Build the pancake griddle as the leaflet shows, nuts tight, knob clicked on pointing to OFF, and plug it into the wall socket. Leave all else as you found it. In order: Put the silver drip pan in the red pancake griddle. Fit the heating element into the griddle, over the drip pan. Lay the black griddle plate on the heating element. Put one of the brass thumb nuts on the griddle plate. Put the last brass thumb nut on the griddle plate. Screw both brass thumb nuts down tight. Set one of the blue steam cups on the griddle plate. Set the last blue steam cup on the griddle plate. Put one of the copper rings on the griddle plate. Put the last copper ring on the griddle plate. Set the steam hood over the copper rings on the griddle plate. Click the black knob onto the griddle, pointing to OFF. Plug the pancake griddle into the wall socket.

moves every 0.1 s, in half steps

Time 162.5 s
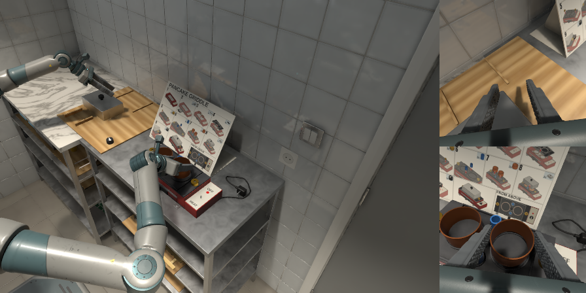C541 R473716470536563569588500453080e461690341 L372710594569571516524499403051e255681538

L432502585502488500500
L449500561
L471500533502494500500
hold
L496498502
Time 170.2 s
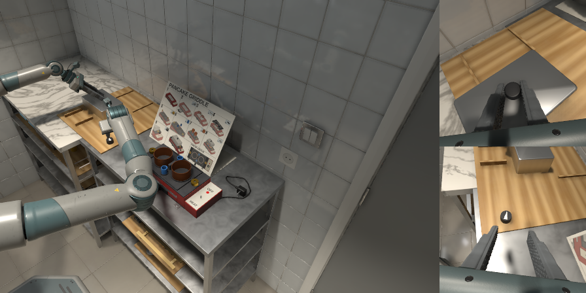C541 R392721520469577555587500549056e446687406 L352728608568571521530500405029e243686535

R463524533502498500500 L504466494
R441538553502496500500 L512438490
R435542561 L528414479500504498500
R441536555502496500500 L547396467500508498500
R461524537 L569394455500510498500
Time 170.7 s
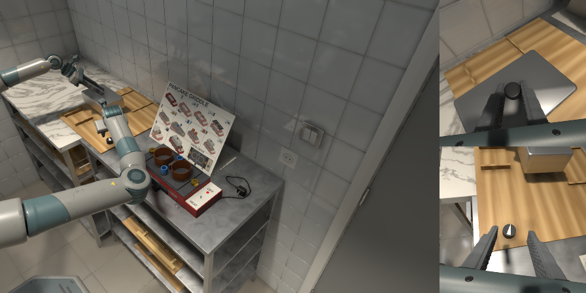C541 R383727529467577555586500551056e438691416 L354719607568571520529500404029e246682537

R478512516 L587396444500512500500
L597402440502512500500
R498498498 L601408436502514498500
R500498498500500500500 L603414436500512498500
L603418434500514498500
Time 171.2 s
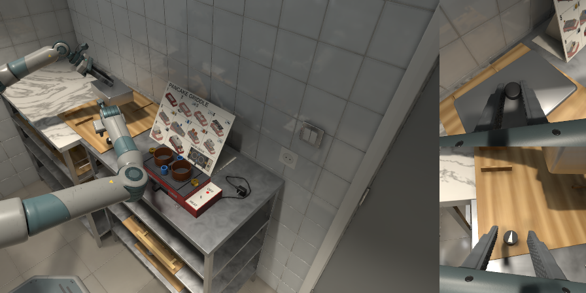C541 R379730533467577555586500552056e435692419 L373699596569571515521500402029e260675540

L607422432500512498500
R500496496 L609424430502514498500
L611426430502512498500
L611428430500512500500
L609430430500512500500
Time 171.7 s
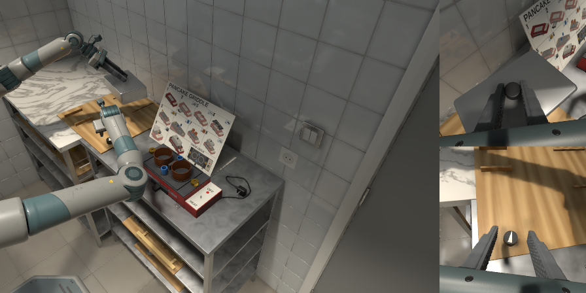C541 R379730533467577555586500552056e435692419 L398683581571570507511500401029e280668540

L607430432500512498500
L595434440502512498500
L575446450
L547462465502506500500
L524478480
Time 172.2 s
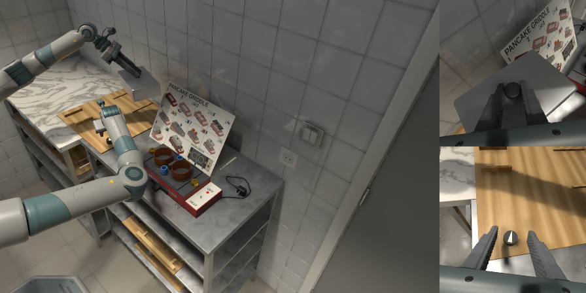C541 R379730533467577555586500552056e435692419 L416671570571570502503500400029e297660536

hold
hold
hold
hold
hold
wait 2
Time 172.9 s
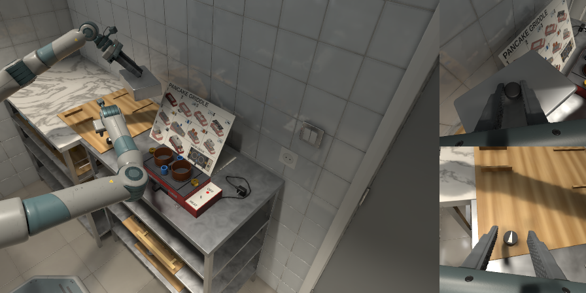C541 R379730533467577555586500552056e435692419 L417671569571570502503500400029e299659536

R500498494
hold
hold
hold
R498506500500502500500
R496518504500506500500
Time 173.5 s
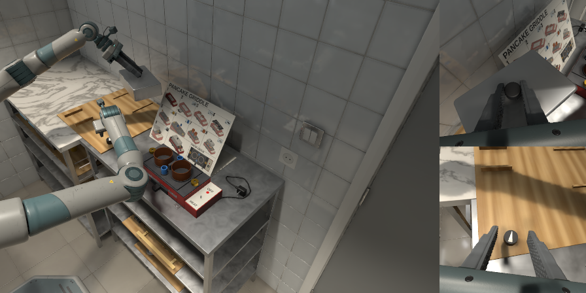C541 R379730533467577555586500551056e435692419 L417671569571570502503500400029e299659536

R492536510500508500500
R490550512500510500500
R490552512
R490548510
R494534506502502500500 L500494494
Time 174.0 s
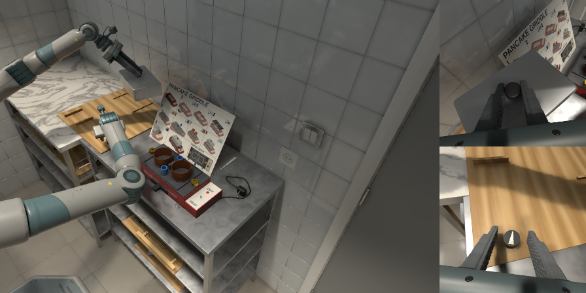C541 R377741536470577556588500547056e432697420 L417671569571570502503500400029e299659536

R496522502
hold
R500502498
hold
R500498498500500500460
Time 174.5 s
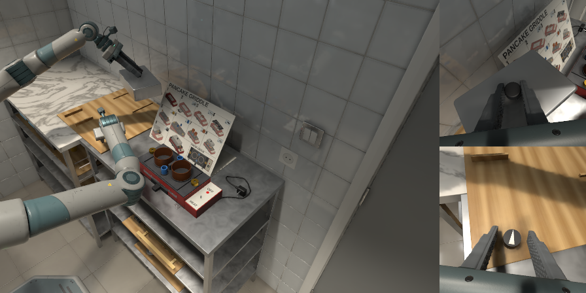C541 R377743536470577557588500547055e431699420 L417670569571570502503500400029e299659536

R500496496500500500460
R500496496500500500460
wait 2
R500490498
R500480496
R506460490500502500500
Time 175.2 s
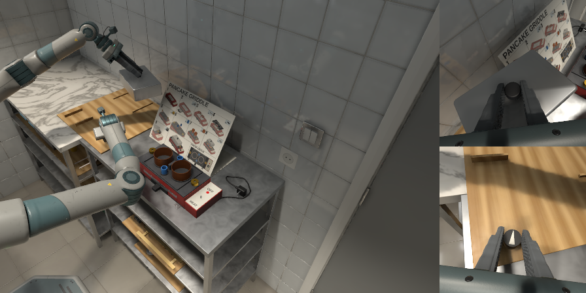C541 R377742537470577557588500547033e431699420 L417671569571570502503500400029e299659536

R518446478500506500500
R539440455500514500500e541464467
R561444433500520500500e557470443
R576450414500526500500
R584456402500528500500
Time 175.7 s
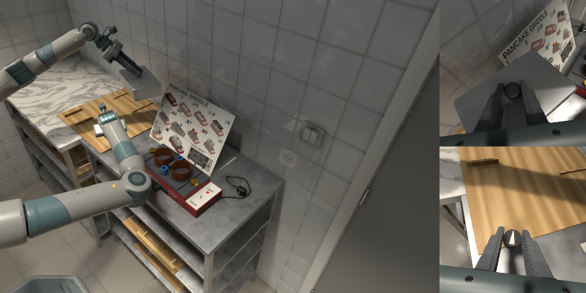C541 R386731527476577560593500537033e440693412 L417670569571570502502500400029e299659536

R586460398500530500500
R584462394500532500500 L500496494
R584462392498532500500 L506494480500498500500
R584462392498532500500 L517494460500496500500
R586464392498532500500 L535490427500494500500e516496494
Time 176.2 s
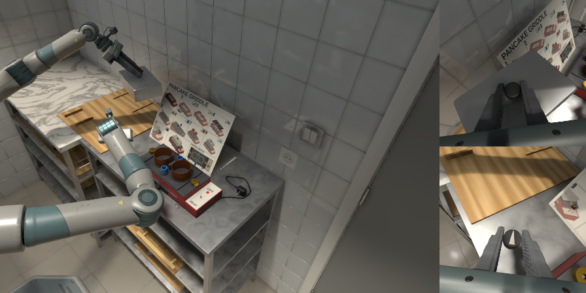C541 R404723506490577564599500515033e453690392 L418670567571571503504500400029e299659536

R586466390500532500500 L548488399500492500500e526490491
R586468390500532500500 L558488381500492498500e536488489
R586470390500530500500 L561490371500492500500
R586472390498532500500e528474393 L563494371500492498500
R588476392498532500500 L563496371498492500500
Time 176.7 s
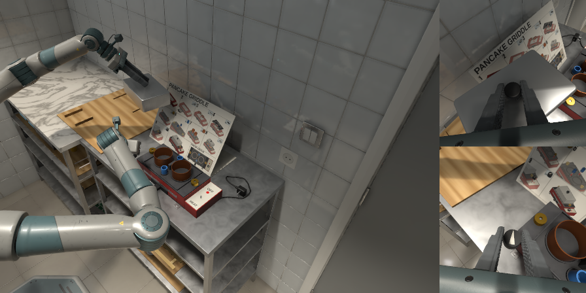C541 R422717484505576564600500492033e460686369 L430669544571571507510500401029e305657534

R590476394498532500500 L561502371498492500500
R592478394498532500500 L561504371498490500500
R594482396500532500500 L559510373500490498500
R596486398500532498500 L560516375500490498500
R600490400500532498500e496480390 L560524377500490500500
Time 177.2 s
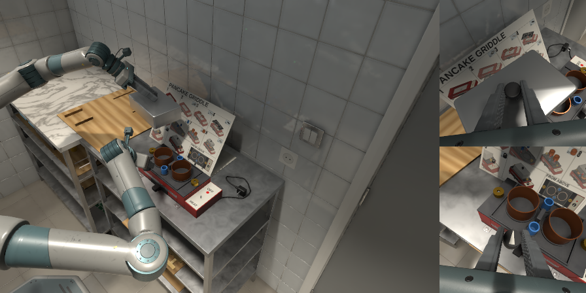C541 R442713462519577561595500470033e462682346 L444671518570570512517500402029e319655527

R602494404498532498500 L558532377500490500500
R606498410498532500500 L556542379500490500500
R610504416500532500500 L554552383500492498500
R614512424500532500500 L552562391500492498500
R617518430500532498500 L548570397500490500500
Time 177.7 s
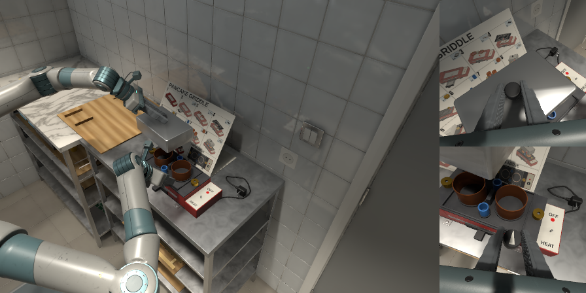C541 R465714443533577555586500449033e460679325 L457681493569570517525500403029e336657517

R619526440500532498500 L542576409500490500500
R615530450500530498500e489504466 L532578423500492500500
R597530464500524498500e494502482 L521564450
R570524477500518498500 L509548472
R540514487 L500524490
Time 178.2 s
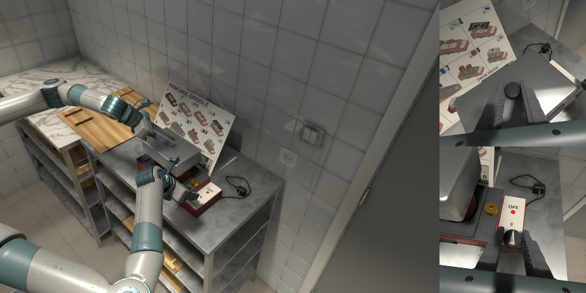C541 R486720434542577548575500434033e458680317 L464696479568571521530500405029e346664508

R516504494500506500500
hold
hold
L496496498500498500500
hold
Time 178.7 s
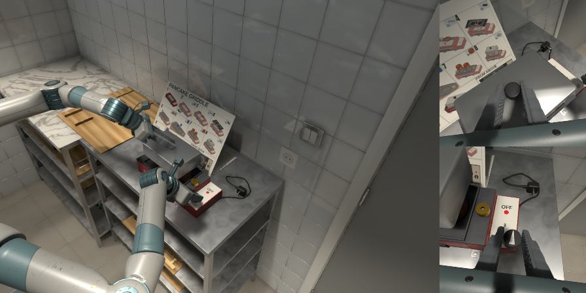C541 R490721433544577546573500431033e457680317 L464698478568571521529500404029e347665508

hold
hold
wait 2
R494496502 L494496502
R492496504 L494496504
hold
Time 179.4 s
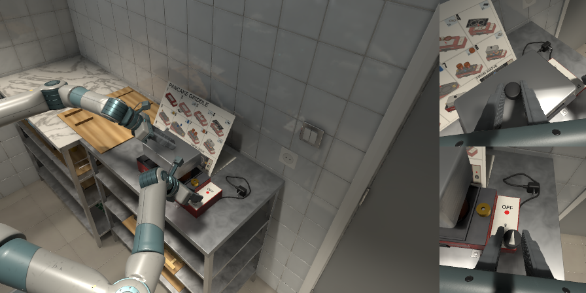C541 R490721433544577546573500431033e457680318 L464698478567571521530500405029e346665508

hold
hold
hold
L496500498
L494506498
L494522498
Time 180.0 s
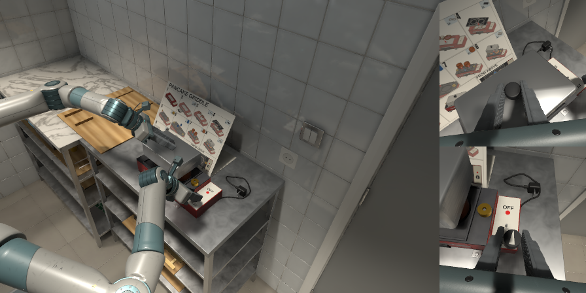C541 R490721433544577546573500431033e458680318 L464699478567571521530500405029e346665508

L496536498
L496548500
L496552500
L496546498
L496534498
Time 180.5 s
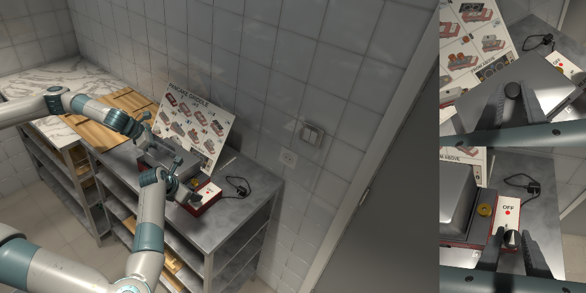C541 R490721433544577546573500431033e458680318 L464710478567571521530500405029e346672508

L496522498
L496512500
hold
L496500500
hold
hold
L496496500
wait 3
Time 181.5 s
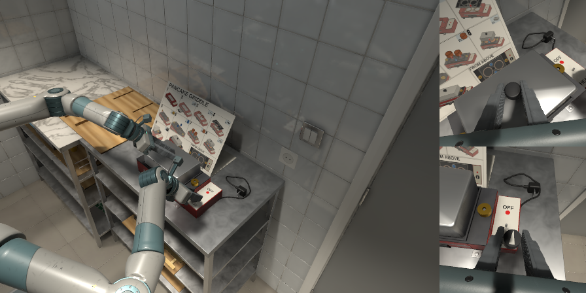C541 R490721433544577546573500431033e458680318 L464712478568571521530500405029e346674508

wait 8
L496498500500500500512
hold
hold
hold
R498498502
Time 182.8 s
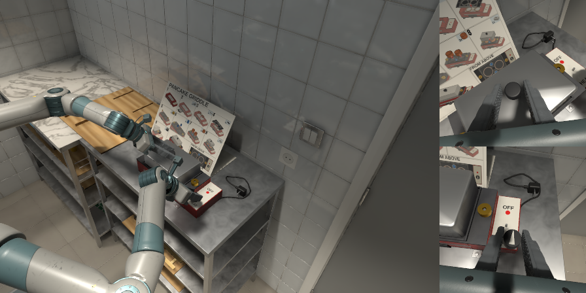C541 R490721433544577546573500431033e458680318 L464712478567571521530500405041e346674508

R502496512 L496492498
R509494528 L494484498
R519496546500498498500 L490462500
R525504562500496498500 L482444504
R521520554 L464434519
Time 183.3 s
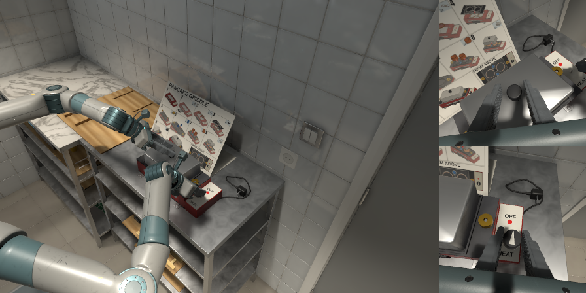C541 R493721440544577547573500432033e459681324 L463707478567571521530500405041e345671509

R513534538 L445438535
R504538518 L425452556
R500530506502500500500 L411470568
R498518502 L406488578
L406496578
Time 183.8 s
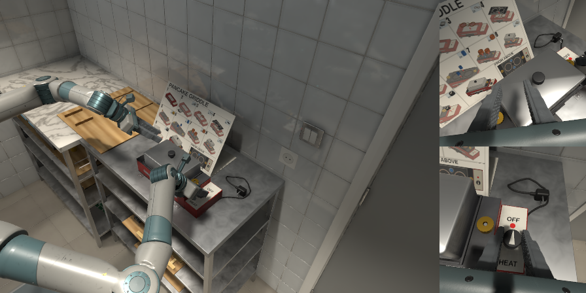C541 R495728444543577547574500433033e460685328 L449698489568570521530500405041e332667520

L421500566e417504554
L439502549
L463500529
hold
L492498504
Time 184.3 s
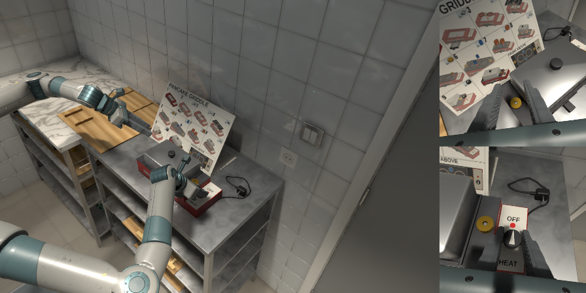C541 R495728444543577548574500433033e459686328 L437699499568571521530500405041e320668528

hold
R496496500
hold
R496498500
R496502500
R496508500
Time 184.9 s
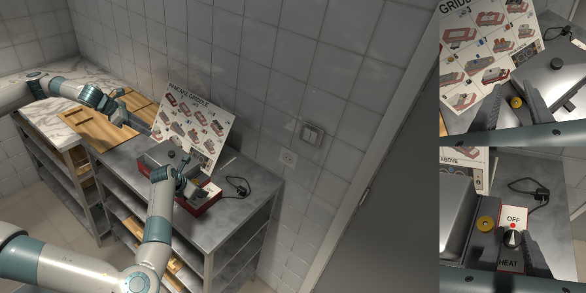C541 R495728444543577548574500433033e459686328 L437699500567571521530500405041e320668528

R498512500
R498514500
R498512500
R496508498
Re500498502
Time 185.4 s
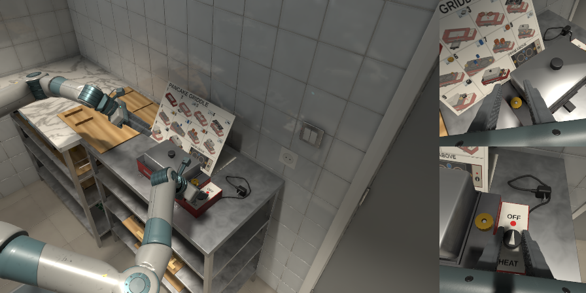C541 R495731444543577548574500433033e459687328 L437699500567571521530500405041e320668528

hold
R496498500
hold
hold
R496500500
R496506500
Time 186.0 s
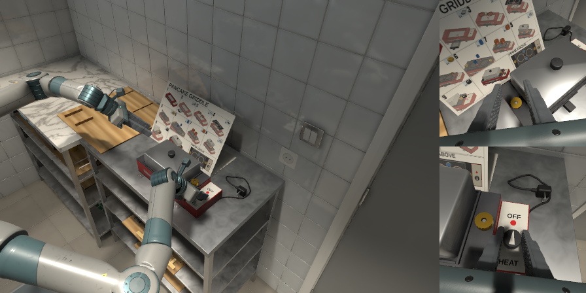C541 R495732444543577548574500432033e459686328 L437699500567571521530500405041e320668528

R496512500
R496518500
R496526498
R496532498
R496538498
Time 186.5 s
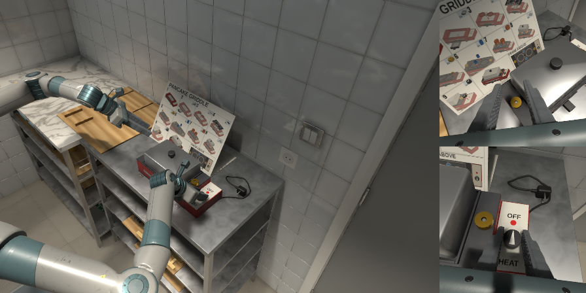C541 R495732444545575549574500432033e459687327 L437699499567571521530500405041e320668528

R496540500
hold
hold
R496534500
R496526500
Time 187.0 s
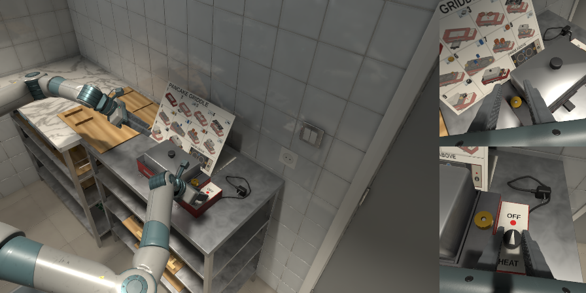C541 R495733444545574549574500432033e459688327 L437699499567571521530500405041e320668528

R496514500
R496502500
R496496500496498504500
R496490500
R496488500
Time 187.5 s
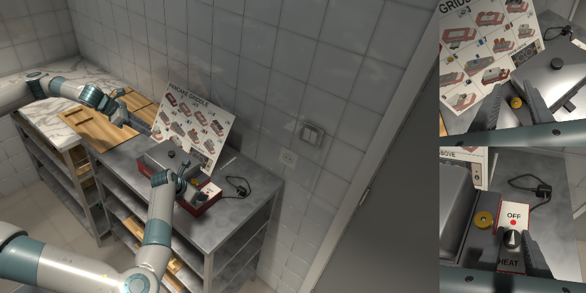C541 R495733444543576548574500433033e459687327 L437699500567571521530500405041e320668528

hold
hold
R496496500
hold
hold
hold
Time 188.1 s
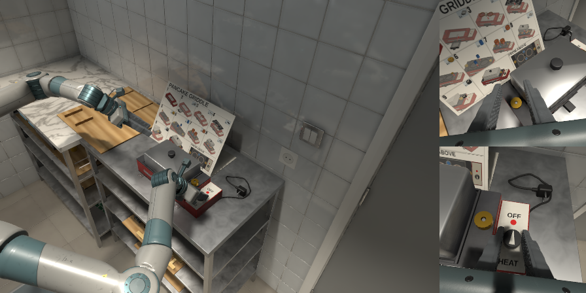C541 R495733444543577548574500433033e459687328 L437699500567571521530500405041e320667528

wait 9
R496496500500500500510
R496496500500500500508
hold
hold
R498494498
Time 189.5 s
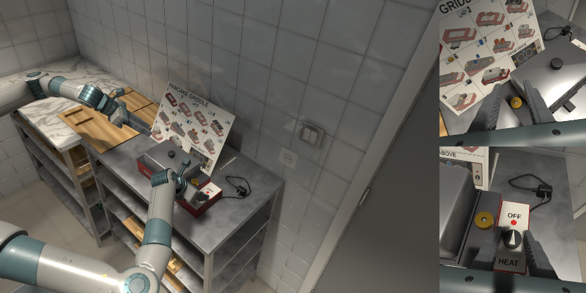C541 R495732444543577548574500433041e459687328 L437699500567571521530500405041e320667528

R496480498
R494460496
R490438494500496498500
R490430494502490498500
R492434496502478498500
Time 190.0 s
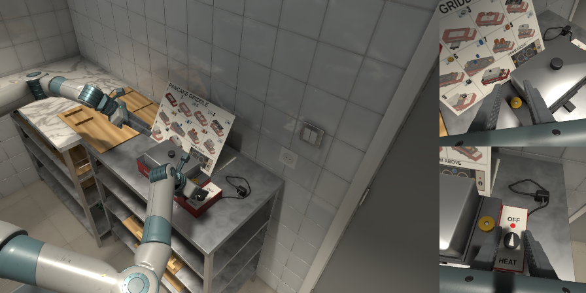C541 R494724444543576549576500435041e459684327 L437699500567571521530500405041e320668528

R494450498504468498521
R496462502504458498500
R498470502504454498500
R500472502506452498500
R500474502506450498500
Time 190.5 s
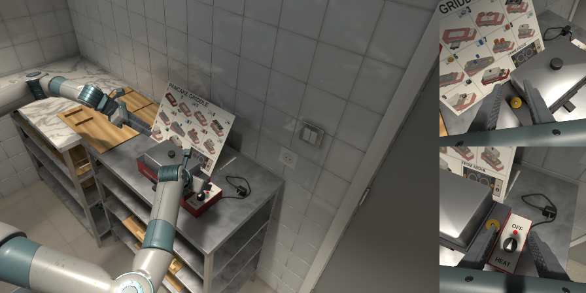C541 R494717444528575561591500458062e458680321 L437699499567571521530500405041e320668528

R500474502506450498500
R500474502506452498500
R500476500506452500500
R500478500506456500500
R498482500504464500500
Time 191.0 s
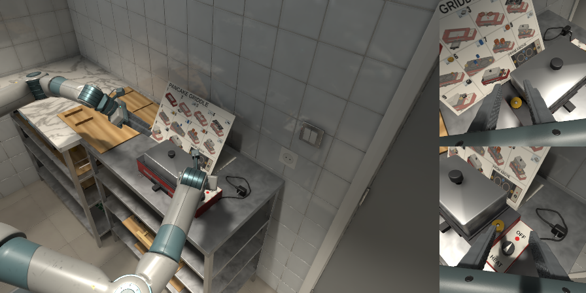C541 R495712444505572570600501492062e458680320 L437699500567571521530500405041e320668528

R498486498502476498500
hold
hold
R496496500
hold
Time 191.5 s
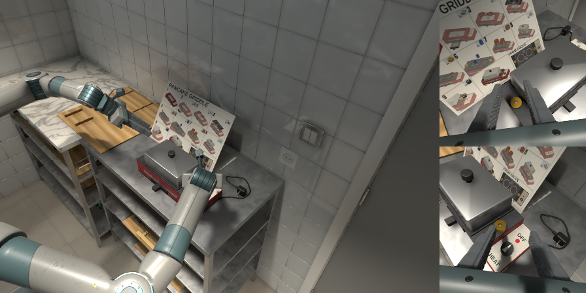C541 R495711444498571570600500502062e459680321 L437699500567571521530500405041e320668528

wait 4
R498498500
hold
hold
hold
B500498501
B502493503
B505485506
